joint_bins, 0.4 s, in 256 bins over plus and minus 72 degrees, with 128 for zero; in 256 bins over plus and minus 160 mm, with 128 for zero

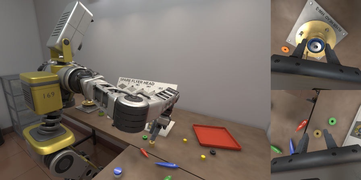R joints 102 108 -109 115 -80 95 -120, 221 -437 67, -21 26 -94, 79 62 0, 43. L joints 111 56 -120 136 -91 73 -74, 301 194 74, 0 0 -100, -48 88 0, 53. Torso joints 361. Base. Camera -273 -723 453, 75 60 -28, 63 -78 1

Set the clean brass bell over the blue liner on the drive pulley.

128 128 128 128 128 128 128 101 126 126 124 127 123 124 129 100 129 128 128 128
